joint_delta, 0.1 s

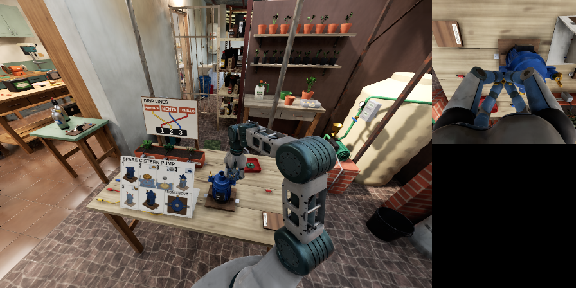R joints 74 -79 13 100 0 67 -10, 477 -124 212, 0 0 -100, 96 26 0, 10, tips 0 -15 156, 14 0 156, 0 15 157, -16 0 156. Torso joints 573. Base. Camera 23 134 781, 77 -27 -58, -33 -94 0

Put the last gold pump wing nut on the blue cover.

R502499503506500490500490t500507496i490499495m500488494r513499493 B500500500
